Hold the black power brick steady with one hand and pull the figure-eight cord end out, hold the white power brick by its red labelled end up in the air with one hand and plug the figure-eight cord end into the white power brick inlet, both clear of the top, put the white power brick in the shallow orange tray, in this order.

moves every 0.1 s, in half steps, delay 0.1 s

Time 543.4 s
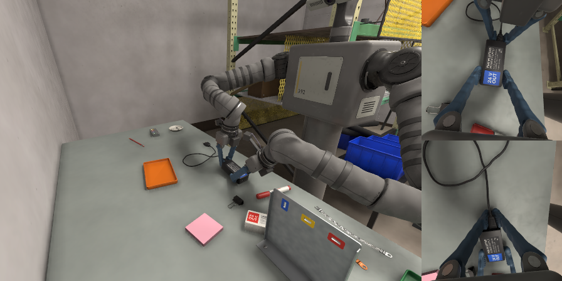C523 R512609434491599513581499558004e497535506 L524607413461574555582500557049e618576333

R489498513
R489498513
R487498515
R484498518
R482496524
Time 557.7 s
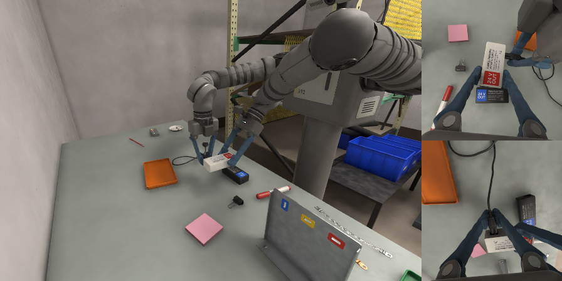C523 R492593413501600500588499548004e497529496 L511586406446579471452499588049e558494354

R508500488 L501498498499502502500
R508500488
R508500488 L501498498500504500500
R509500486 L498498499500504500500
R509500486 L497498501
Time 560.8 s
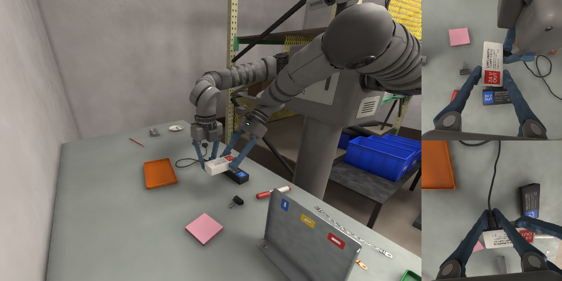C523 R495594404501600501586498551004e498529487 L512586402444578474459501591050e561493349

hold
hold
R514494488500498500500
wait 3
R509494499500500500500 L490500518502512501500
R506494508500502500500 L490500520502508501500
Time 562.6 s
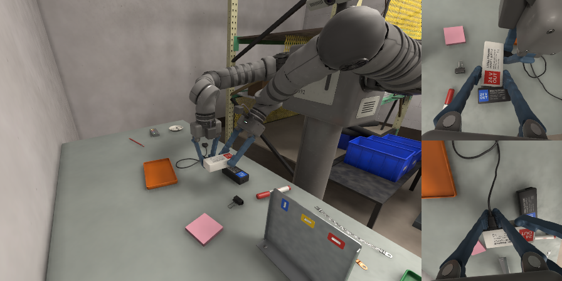C523 R494593408501600501588499547004e497529491 L511586406444579475459499591049e560494350

L499500497498500499500
hold
L500498500
hold
hold
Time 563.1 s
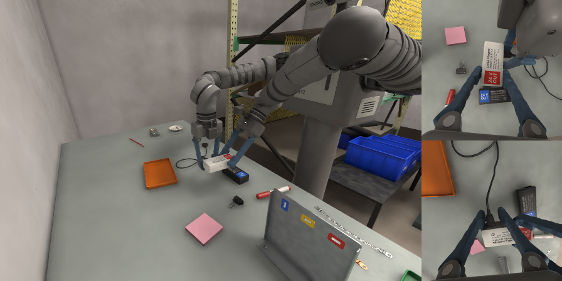C523 R495593408501600501588499547031e497529491 L511586405444579475459500591049e560494350

R496484505
R492466512
R485438522
R478418535497500501500 L503502499500500500500
R470418562496500507500
R464426587494500513500 L498498499
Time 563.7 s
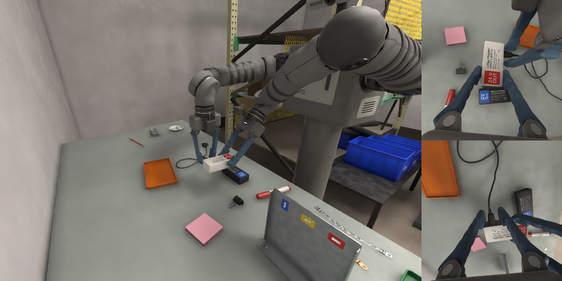C523 R492584411500600500588500547031e496522496 L511586405444579475459500591049e560494350

R460444611492500518500 L489500501500506500500
R459458623493500521500 L476500503500514500500
R458468632493500523500 L459500504500524500500
R458472632493500523500 L443502507502534501500
R458472633490500524500 L429502507502542501500
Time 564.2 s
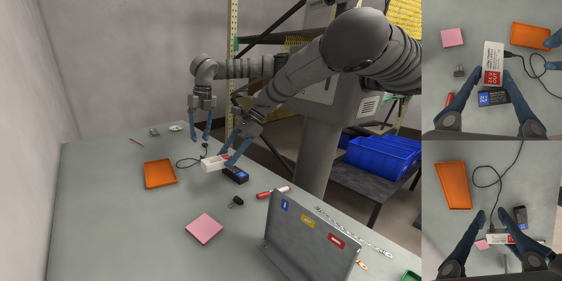C523 R485574433487599495587514547031e496517523 L507587406442579479466500594049e561495348

R458472632491500522500 L422504509504548501500
R463474625491500522500 L416502507503550503500e524520464
R466478613494500519500 L413502508503552503500
R473482590495500517500 L413502508503552503500
R478486569496500513500 L415506509502552501500
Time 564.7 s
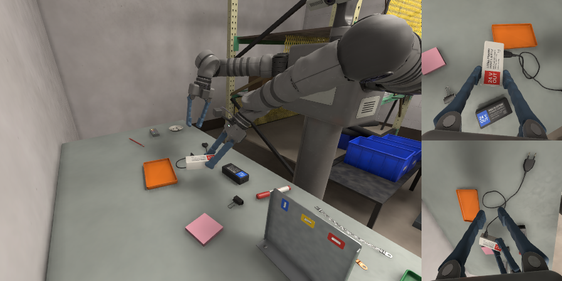C523 R478569457473595488584530546031e505516549 L492588408439579500498499600049e565499341

R487492542 L415508509502552501500
L415508509504552501500
L415508509504552501500
L415510509504552501500
L415510509503550503500
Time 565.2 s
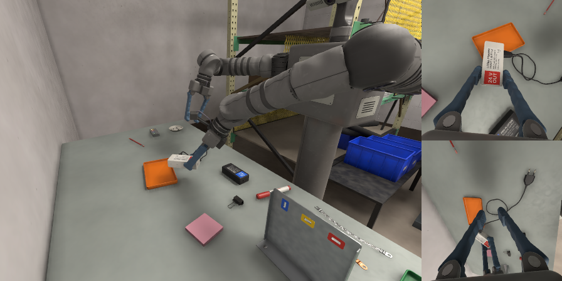C523 R475568464468594487582534545031e508516555 L475590409444580522532497595049e564502342

L415512509503548503500
L415512509503546503500
L416516507503546503500
L422518509503546503500
L429520507503546503500
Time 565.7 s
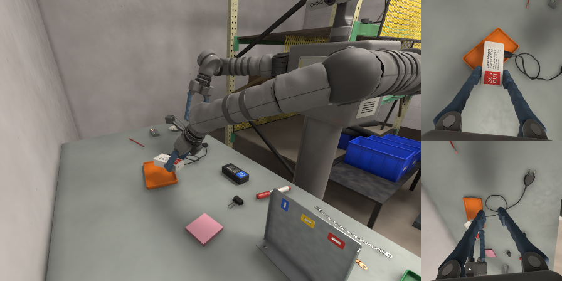C523 R475568465468594487582534545031e508516555 L459593411454580539560495580049e558515350

L439518506503540503500
L452514506503532505500
L469508505503520505500
hold
hold
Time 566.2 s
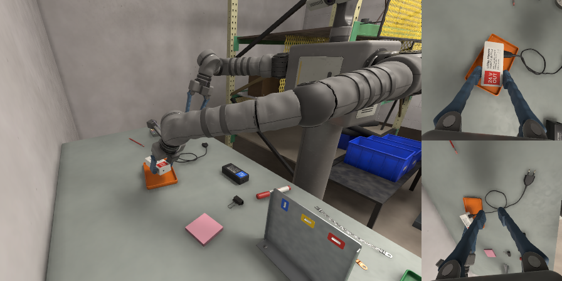C523 R475568465468594487582534545031e508516555 L449596413464578551577495563049e552526363

hold
hold
hold
L501514498499500497500
L501528496
L501544496497502495500
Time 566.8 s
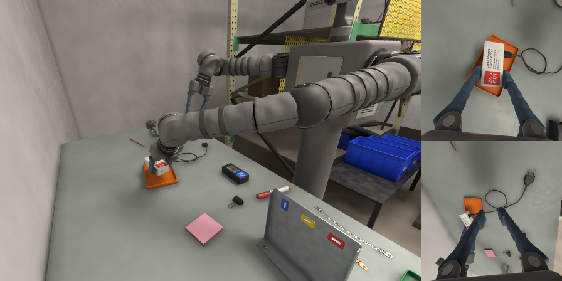C523 R475568465468594487582534545031e508516555 L449598412464578551578495563049e552527364

L501548496
L503546499497500497500
L500536500
L501524498
hold
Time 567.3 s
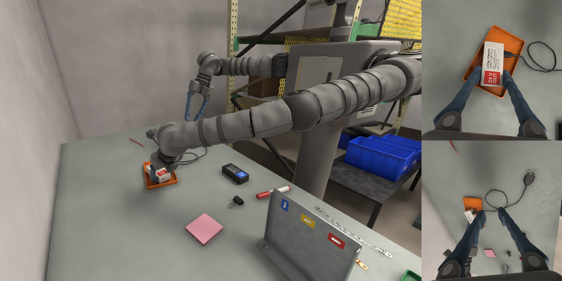C523 R475568465468594487582534545031e508516555 L449606412466580550578494563049e551532369

hold
hold
hold
L500502500501500498513
hold
hold
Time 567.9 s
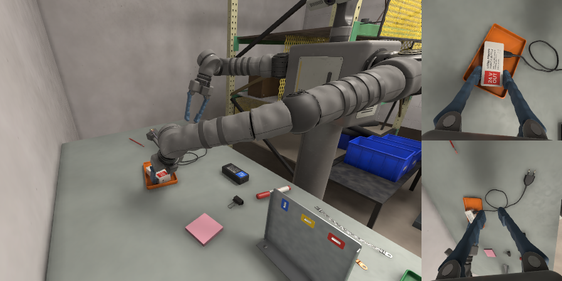C523 R475568465468594487582534545031e508516555 L449606412466580550578494562049e551532370

hold
hold
hold
L500490500
L503472497
L508444494497498501500
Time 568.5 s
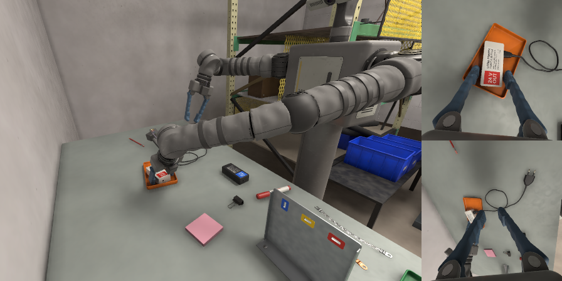C523 R475568465468594487582534545031e508516555 L449606412466580550578494562062e551532369

L518418489493496502500
L536404486483492501500
L559404487472488502500
L577412489463482503500
L590420489459480504500
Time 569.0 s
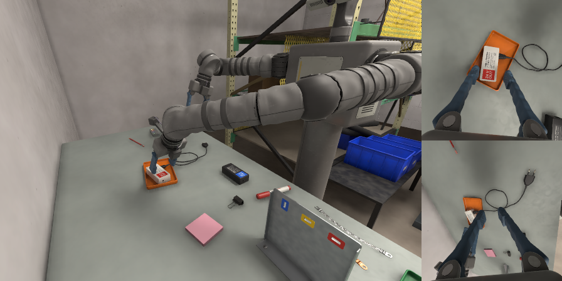C523 R475568465468594487582534545031e508516555 L454590410463584540575502566062e555512354

L592428489457478503500e529324495
L588436488459478504500e525336521
L575446488463480503500e520362536
L560456490470484501500e516396536
L540470492479490500500e511430531
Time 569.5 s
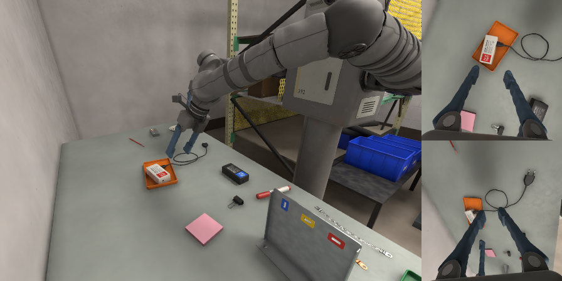C523 R475568465468594487582534545031e508516555 L471577408455589511564523573062e560482355

L523482495e506462521
Le501482511
hold
hold
hold
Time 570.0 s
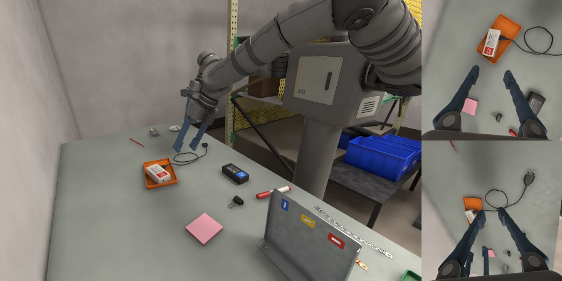C523 R475568465468594487582534545031e508516555 L475574407455589504562528573062e561477358

hold
hold
hold
hold
hold
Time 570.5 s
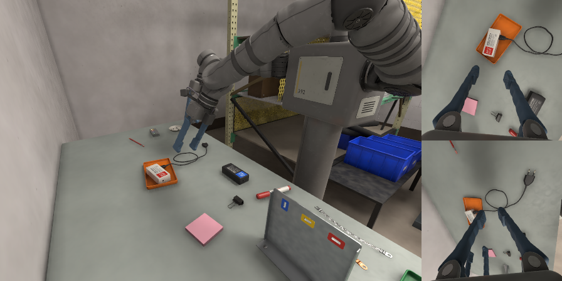C523 R475568465468594487582534545031e508516555 L475574407455589503562528573062e561477358

hold
hold
hold
hold
hold
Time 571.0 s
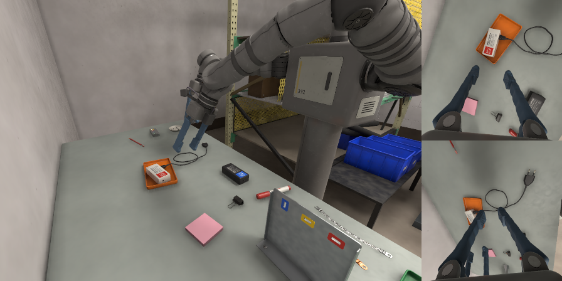C523 R475568465468594487582534545031e508516555 L475574407455589504562528573062e561477358

done
